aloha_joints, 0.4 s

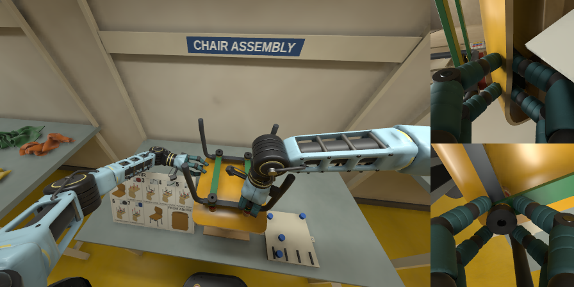R joints 106 38 -107 128 -84 77 -67, 340 -86 1059, 0 0 -100, 91 -42 0, 21, tips 18 -18 132, 19 19 132, -19 19 132, -19 -18 132. L joints 56 36 -82 55 -19 73 61, 511 88 979, -11 -98 -17, 10 16 -98, 1, tips 18 10 130, 19 -7 130, -19 -7 130, -19 11 130. Torso joints 799. Base. Camera 137 8 1503, 72 6 -70, 8 -100 0
[0.976, 0.623, -1.432, 0.952, -0.332, 1.274, 1.065, 0.01, 0.018, 0.010, 0.130, 0.019, -0.007, 0.130, -0.019, -0.007, 0.130, -0.019, 0.011, 0.130, 1.857, 0.658, -1.860, 2.237, -1.463, 1.345, -1.178, 0.19, 0.018, -0.018, 0.132, 0.019, 0.019, 0.132, -0.019, 0.019, 0.132, -0.019, -0.018, 0.132, 0.799, 0.000, 0.000, 0.000]

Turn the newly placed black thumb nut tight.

[0.981, 0.631, -1.435, 0.966, -0.338, 1.263, 1.071, 0.00, 0.019, -0.015, 0.114, 0.018, 0.025, 0.109, -0.020, 0.026, 0.107, -0.020, -0.030, 0.092, 1.826, 0.664, -1.834, 2.238, -1.478, 1.366, -2.053, 0.09, 0.019, -0.011, 0.132, 0.019, 0.012, 0.131, -0.019, 0.013, 0.131, -0.019, -0.013, 0.131, 0.799, 0.000, 0.000, 0.000]
